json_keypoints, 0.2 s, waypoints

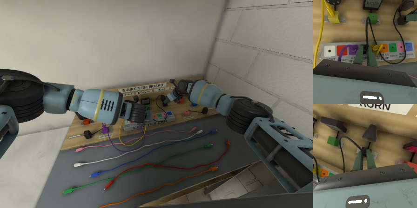R 716 -118 55, 38 43 -82, 67 -74 -8, 12. L 562 41 65, 62 -5 -78, -5 -100 2, 12. Base. Head -4 40. Camera 136 -6 522, 76 -5 -64, -7 -100 0
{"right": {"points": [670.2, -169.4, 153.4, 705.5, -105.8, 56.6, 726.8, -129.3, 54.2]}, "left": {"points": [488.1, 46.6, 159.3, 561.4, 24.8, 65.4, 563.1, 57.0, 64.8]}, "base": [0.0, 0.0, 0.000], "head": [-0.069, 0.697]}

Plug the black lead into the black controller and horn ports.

{"right": {"points": [669.2, -168.9, 153.2, 702.1, -102.0, 56.9, 730.0, -133.1, 53.8]}, "left": {"points": [487.9, 46.7, 158.6, 561.0, 17.3, 65.1, 563.5, 64.4, 64.1]}, "head": [-0.071, 0.695]}
